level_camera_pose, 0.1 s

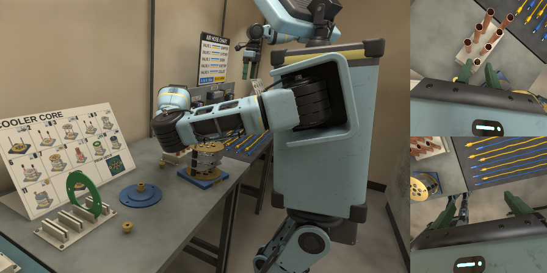R 225 88 1239, 0 100 0, 46 0 89, 110. L -87 333 1030, 2 87 49, 100 0 -4, 30. Base. Camera 493, 3 32 95, 100 -9 0
R556522560500600500546500589110 L478583507502587549600500496030 B500500500

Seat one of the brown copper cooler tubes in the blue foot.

L478585508502587549600500496030
